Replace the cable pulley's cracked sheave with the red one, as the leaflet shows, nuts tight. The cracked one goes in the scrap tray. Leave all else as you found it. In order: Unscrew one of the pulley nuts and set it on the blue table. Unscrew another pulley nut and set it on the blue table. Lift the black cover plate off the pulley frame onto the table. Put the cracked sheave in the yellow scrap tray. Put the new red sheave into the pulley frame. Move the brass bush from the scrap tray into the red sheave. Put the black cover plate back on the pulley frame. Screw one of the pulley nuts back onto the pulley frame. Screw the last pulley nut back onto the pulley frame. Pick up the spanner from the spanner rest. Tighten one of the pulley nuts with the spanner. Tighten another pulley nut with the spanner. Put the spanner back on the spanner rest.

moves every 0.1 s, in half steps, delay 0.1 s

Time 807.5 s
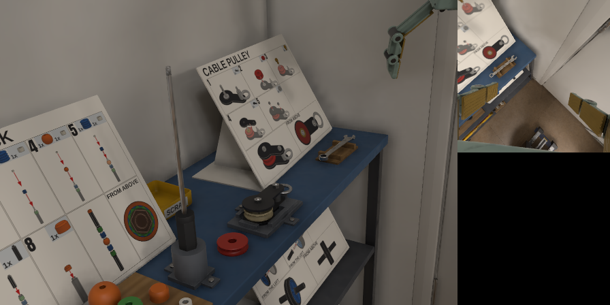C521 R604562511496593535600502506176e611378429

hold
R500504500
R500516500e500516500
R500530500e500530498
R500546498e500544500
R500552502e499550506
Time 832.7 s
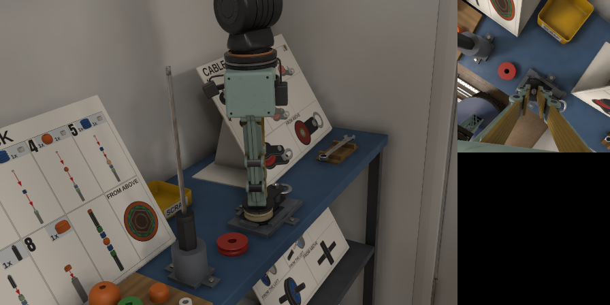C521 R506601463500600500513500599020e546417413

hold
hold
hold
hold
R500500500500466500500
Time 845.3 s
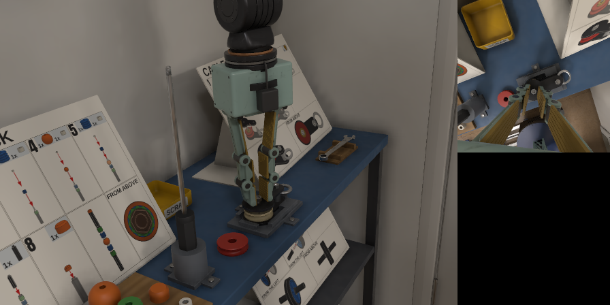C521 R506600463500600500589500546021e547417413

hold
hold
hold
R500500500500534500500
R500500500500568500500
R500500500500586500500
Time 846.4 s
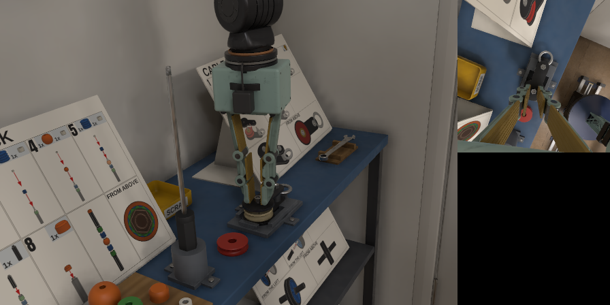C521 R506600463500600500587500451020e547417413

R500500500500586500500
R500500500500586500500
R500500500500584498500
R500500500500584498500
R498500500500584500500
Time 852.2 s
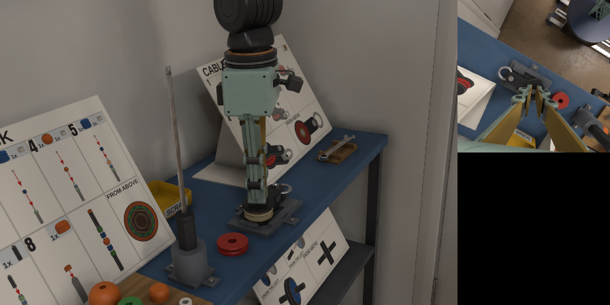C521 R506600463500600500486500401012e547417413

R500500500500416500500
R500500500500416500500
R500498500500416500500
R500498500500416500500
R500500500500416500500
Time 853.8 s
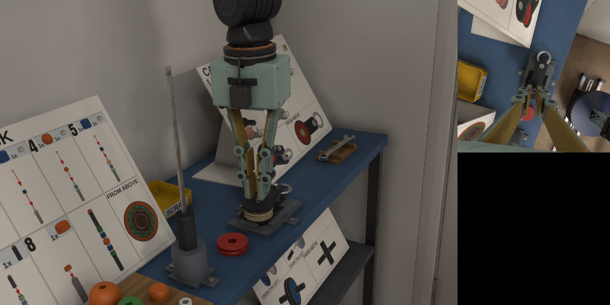C521 R505598463500600500592500460012e547415412

R410494497498460498500
R394504494498454498500
R396508495500456502500
R420522494501466504500
R450542497501478504500
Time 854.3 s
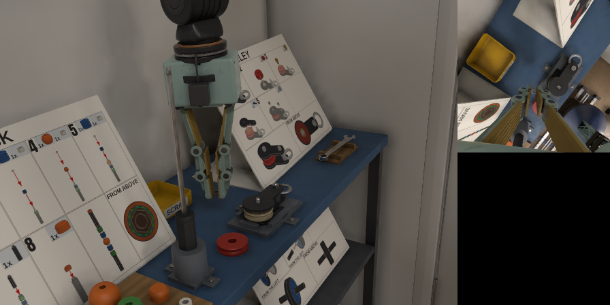C521 R481596462502600499600498495012e533423408

R478558499
R494560501
R500558500501500504500
R502550500501500504510
R502530500502500502508
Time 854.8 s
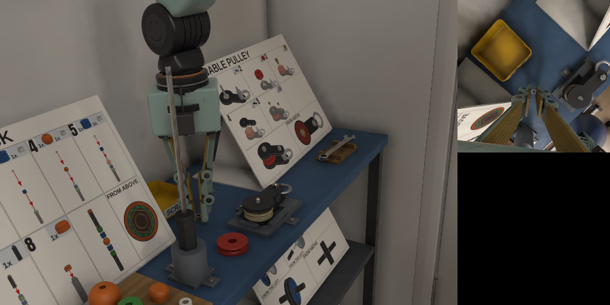C521 R477610461501600500600499502012e527432413

hold
hold
hold
hold
hold
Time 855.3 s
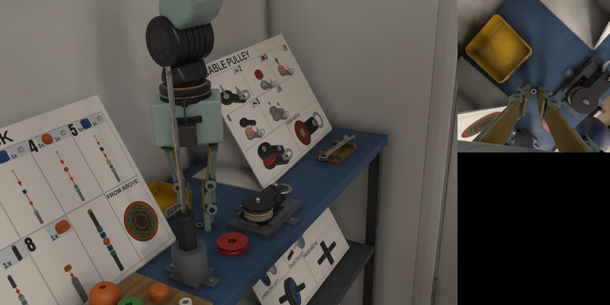C521 R477612461500600500600500502020e527432413

hold
R500482500
R502458500
R502438500500502500500
R502436500500508500500
R508444503498532500500
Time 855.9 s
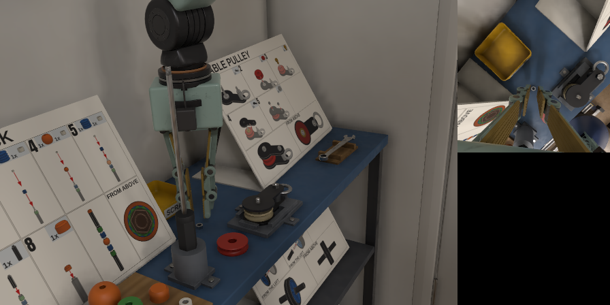C521 R477604461500600501600500500020e530428410

R515456506498558498500
R521474509498578498500
R521486509498586500500
R523492509500588500500
R521494509500588498500
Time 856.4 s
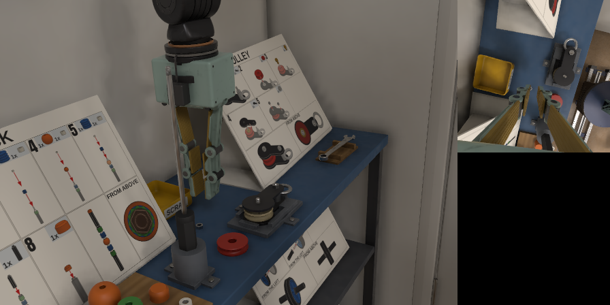C521 R481595463500600500583500444020e535421408

R521496509500590498500
R523498511500590498500
R525498512500590500500
R523496509500588500500
R523498507500588498500
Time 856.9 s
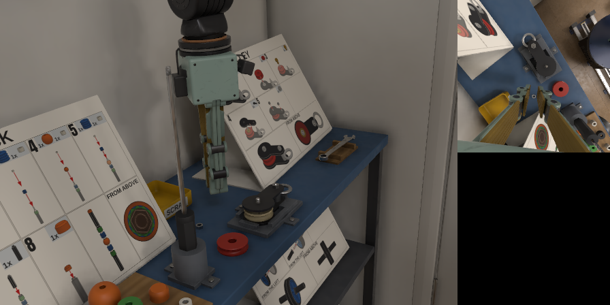C521 R488594466500600500510500400020e540419410

R521498507500588498500
R521498509500588498500
R523496511500588500500
R523496509500590500500
R523498509500590500503
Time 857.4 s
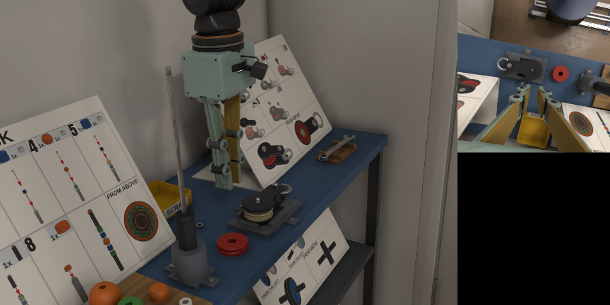C521 R493594468500600500442500419020e542418411

R521496509500588498500
R523498509500588498500
R523496509500588498500
R523498509500588500500
R523498509500588500500
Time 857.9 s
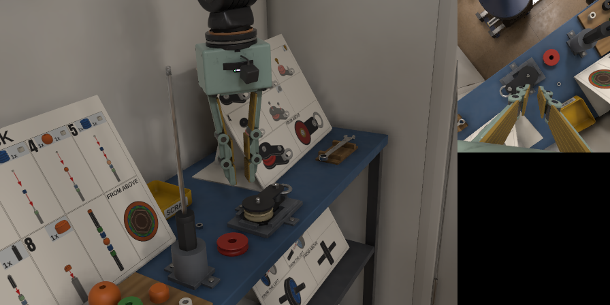C521 R499593471500600500401500485023e546417413

R523498509500590500500
R523496509500590498500
R523496509500590498500
R523498509500588498500
R523498509500588500500
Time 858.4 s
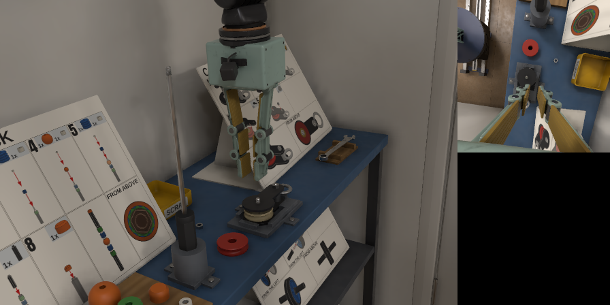C521 R504592473500600500421500561023e550416414

R521498509500588500500
R523496509500588500500
R523498509500588498500
R523498509500588498500
R521498507500590498500
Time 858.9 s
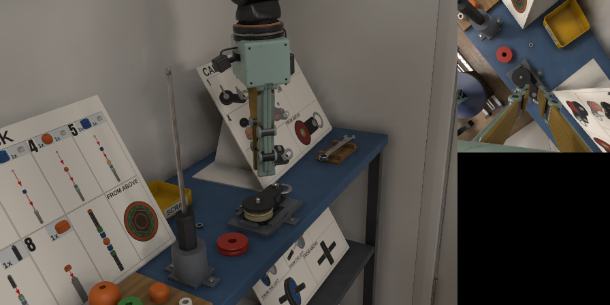C521 R510591476500600499489501599023e553415416

R523498507500590500500
R521502509502582500500
R515514508502560498500
R507522505500534498500
R504518501500514500500
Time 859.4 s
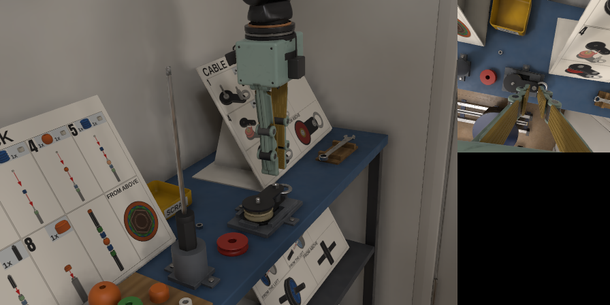C521 R515594478500600500555500584023e556416418

R502508500
hold
hold
R500514500500498498500
R498528500
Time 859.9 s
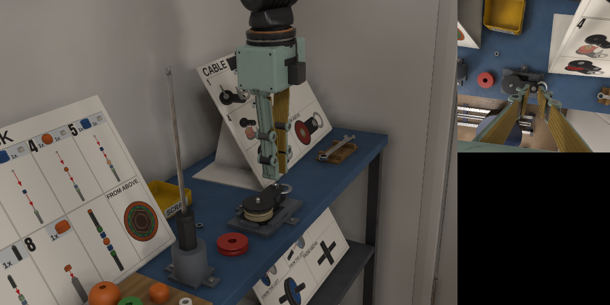C521 R515595478500600500556500583023e555416419

R498538502
R500530502500498500500
R500518500
hold
R500502500500500500490
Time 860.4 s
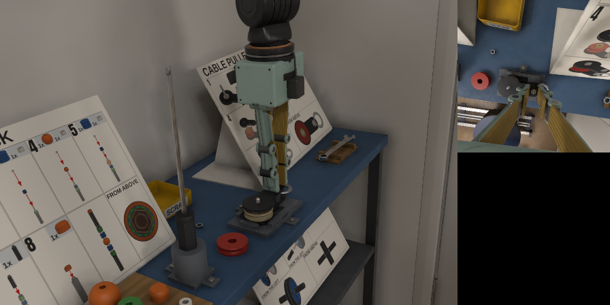C521 R515601478501600500555500584023e553420422

R500502500500500500477
R500502500
hold
hold
hold
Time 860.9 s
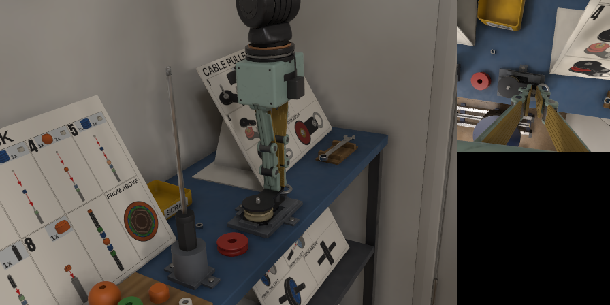C521 R515601478500600500555500584012e553420422

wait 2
R500500500500466500500
R500500500500432500500
R500500500500414500500
R500500500500412500500
R500500500500412500500
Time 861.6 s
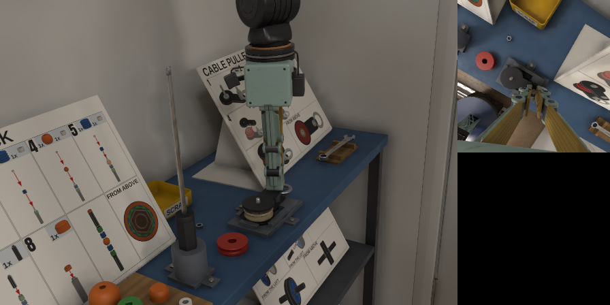C521 R515601478501600500503500600012e553420422

R500500500500414500500
R500500500500414500500
R500500502500414500500
R500500502498414500500
R500500500498414500500
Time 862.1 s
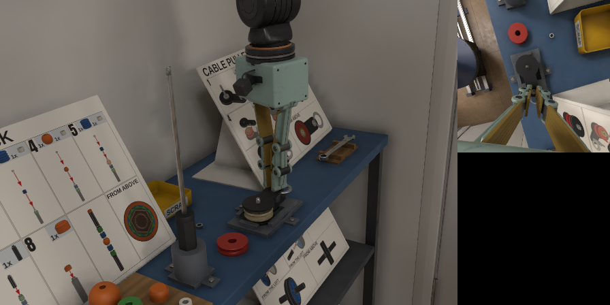C521 R515601478500600500432500573012e553420422

R500500500500414500500
R500500500502414500500
R500500502500414500500
R500500502498412500500
R500500502500414500500
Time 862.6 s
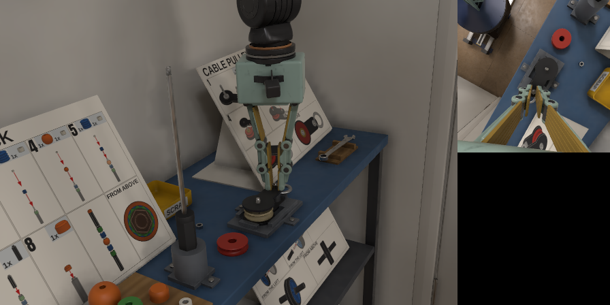C521 R515601478500600500401500512012e553420422

R500500502502414500500
R500500502502414500500
R498500502500412500500
R498500502500414500500
R498500502500414500500
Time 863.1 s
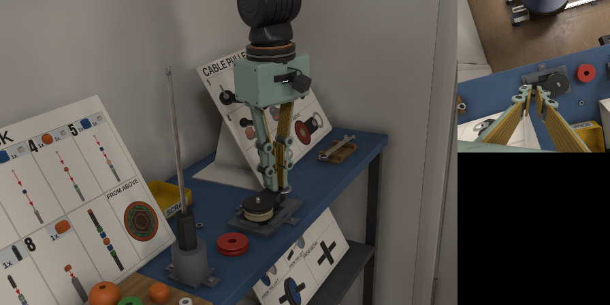C521 R515601478500600500426500432012e553420422

R498500502500414500500
R498500502500414500500
R498500500500414500500
R498500500500414500500
R498500500500414500500
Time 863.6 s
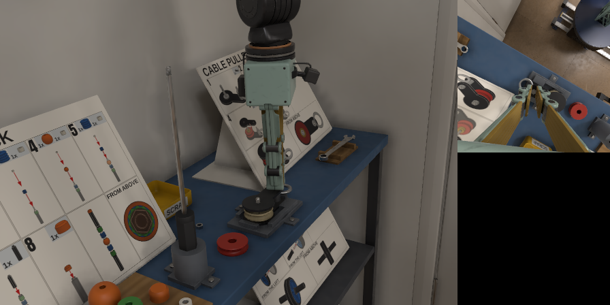C521 R515601478501600500495500400012e553420422

R498500500500414500500
R498500500500412500500
R498500500500412502500
R498500500500414500500
R498500500500414500500
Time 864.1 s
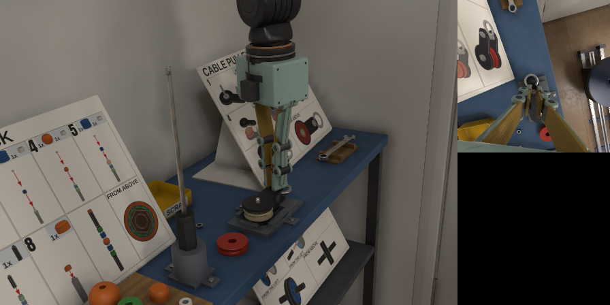C521 R515601478500600500561500421012e553420422

R498500500500414500500
R498500500498414500500
R498500500498414500500
R498500500500414500500
R500500500500414502500
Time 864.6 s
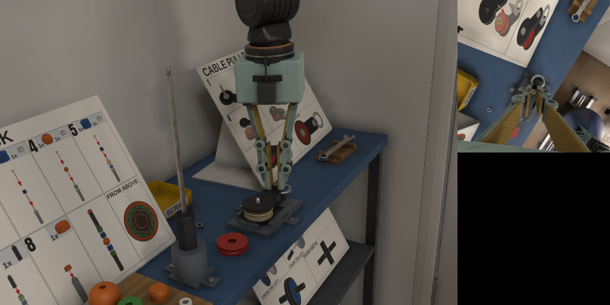C521 R515601478501600500600499494012e553420421

R500500500500416500510
R500500500498438500508
R500500498500468500500
R500502500500490500500
hold
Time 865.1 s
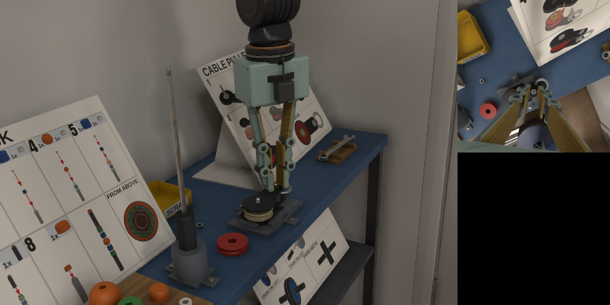C521 R515601478500600500592499538020e553420421

hold
hold
hold
hold
R500500500500534500500
R500500500500568500500
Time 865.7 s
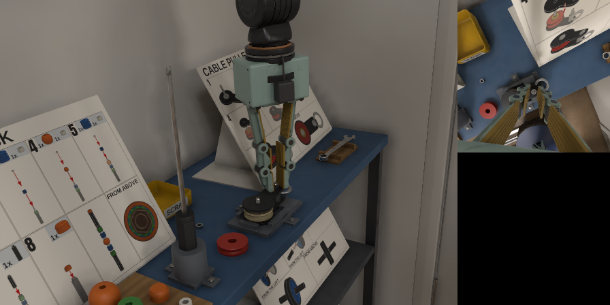C521 R515601478501600500595499531020e553420421

R500500500500586500500
R500500500500586500500
R500500500500586500500
R500500500500586500500
R500500500500586500500
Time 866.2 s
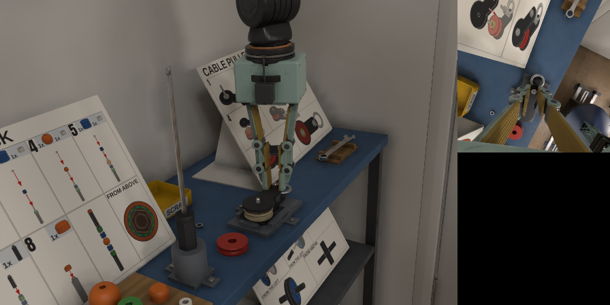C521 R515601478500600500590500456020e553420422

R500500500500586500500
R500500500500586500500
R500500500500586500500
R500500500500584500500
R500500500500584500500
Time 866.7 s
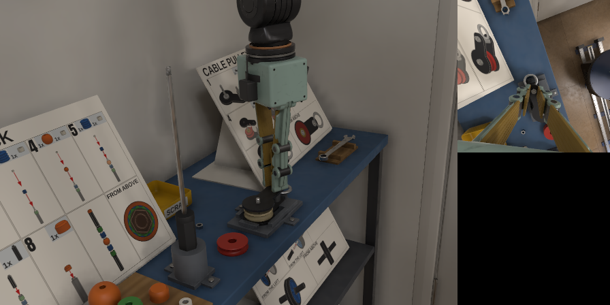C521 R515601478500600500540500408020e553420422

R500500500500586498500
R500500500500586498500
R500500500500584500500
R500500500502584500500
R500500500502586500500
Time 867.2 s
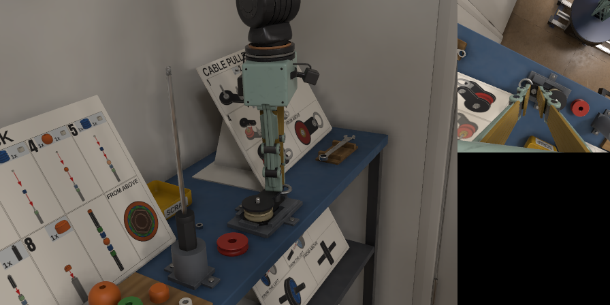C521 R515601478500600500458500409020e553420422

R498500500500586500500
R500500500500586500500
R500500500500586500500
R500500500500584500500
R500500500500584500500
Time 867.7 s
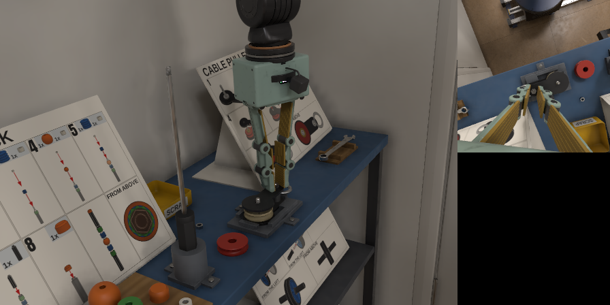C521 R515601478500600500410500457020e553420421

R500500500500586500500
R500500500500586500500
R500500500500586500500
R500500500500586500500
R500500500500586500500
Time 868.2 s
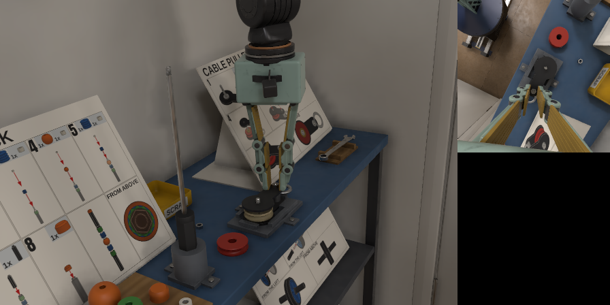C521 R515601478500600500408500539020e553420422

R500500500500584500500
R500500500500584500500
R500500500500586500500
R500500500500586500500
R500500500500586500500
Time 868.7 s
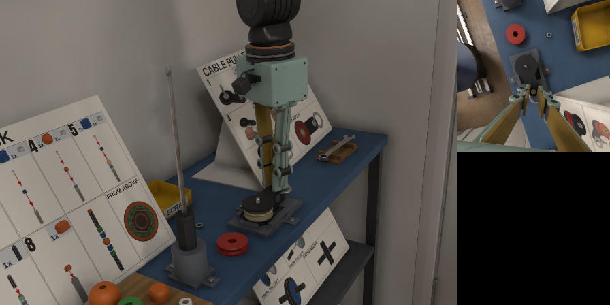C521 R515601478500600500461501592020e553420422

R500500500502584500500
R500500500500584500500
R500500498500578500480
R500500500500552500500
R500500500500524500500
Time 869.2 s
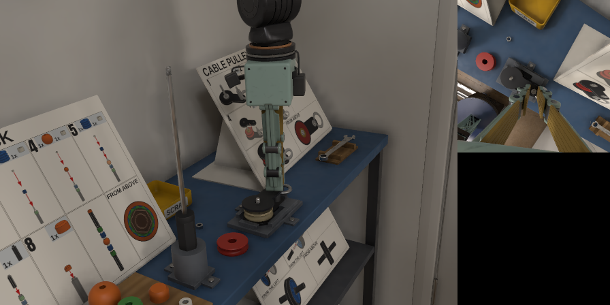C521 R515601478500600500525500597019e553420422

hold
hold
hold
hold
R500500500500466500500
R500500500500432500500
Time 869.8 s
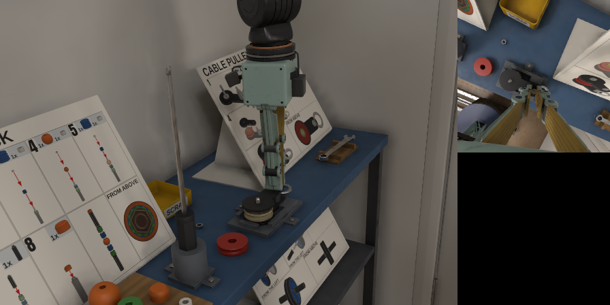C521 R515601478500600500529500596012e553420422

R500500500500414500500
R500500500500414500500
R500500500500414500500
R500500500500416500500
R500500500500416500500
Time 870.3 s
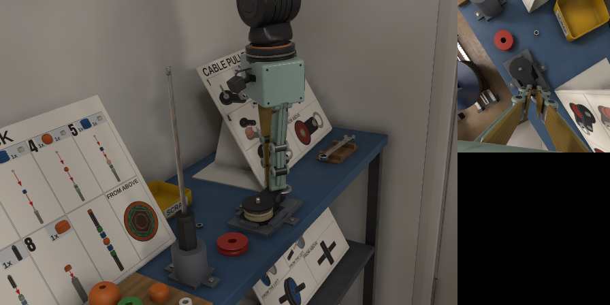C521 R515601478500600500462500592012e553420422

R500500500500414500500
R500500500500414500500
R500500502500414500500
R500500502500416500500
R500500502500416500500
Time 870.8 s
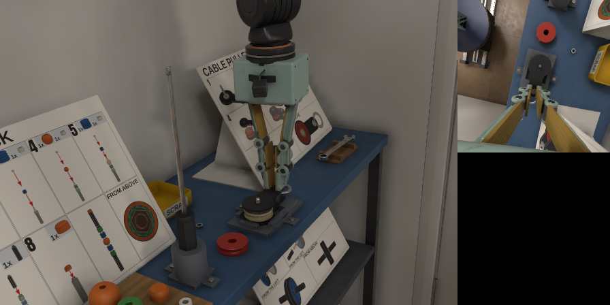C521 R515601478500600500408500540012e553420421

R500500500500414500500
R500500502500414500500
R500500502500414500500
R500500502500416500500
R500500500500416500500
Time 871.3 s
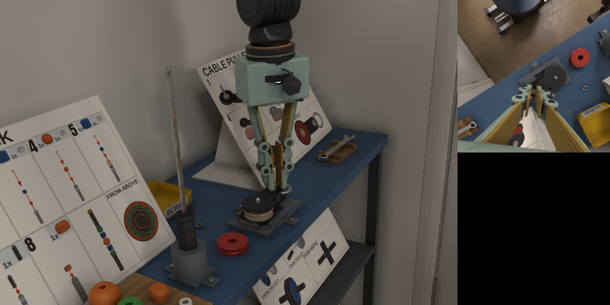C521 R515601478500600500409500458012e553420422

R500500500500414500500
R500500502500414500500
R500500502500414500500
R500500502500416500500
R500500500500416500500
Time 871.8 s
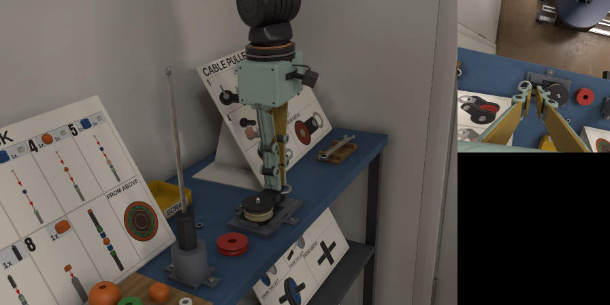C521 R515601478500600500464500407012e553420421

R500500500500414500500
R500500500500414500500
R500500500498416500500
R500500500498414500500
R500500500500414500500
